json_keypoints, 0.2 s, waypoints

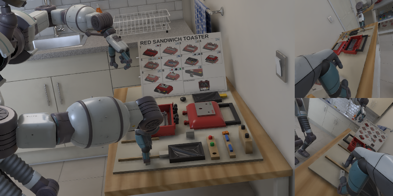R 631 -322 37, 0 5 -100, -8 100 5, 22, tips 24 28 133, 25 88 135, 9 54 93. L 515 314 180, 0 0 -100, -75 66 0, 28, tips 24 -25 134, 24 -92 136, 9 -54 92. Base. Camera 740 -1639 754, -6 93 -35, 99 2 -11
{"right": {"points": [631.2, -328.0, 157.0, 632.4, -343.2, 36.1, 628.9, -301.1, 38.2], "thumb": [24.3, 28.2, 133.5], "index": [24.9, 87.9, 135.4], "middle": [8.6, 53.9, 92.8]}, "left": {"points": [514.9, 314.4, 300.0, 497.3, 329.8, 179.9, 533.0, 298.0, 180.1], "thumb": [24.3, -24.8, 133.5], "index": [24.4, -91.5, 135.6], "middle": [8.9, -54.4, 92.3]}, "base": [0.0, 0.0, 0.000]}

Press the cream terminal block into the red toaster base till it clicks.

{"right": {"points": [632.2, -327.8, 155.6, 634.8, -342.7, 34.7, 627.6, -301.3, 36.7], "thumb": [24.3, 28.0, 133.5], "index": [25.1, 87.9, 135.3], "middle": [8.6, 54.0, 92.1]}, "left": {"points": [515.0, 314.6, 300.0, 497.3, 330.0, 179.9, 533.1, 298.2, 180.0], "thumb": [24.2, -24.7, 133.7], "index": [24.2, -91.5, 135.5], "middle": [8.9, -54.4, 92.5]}, "base": [-0.1, 0.1, 0.000]}
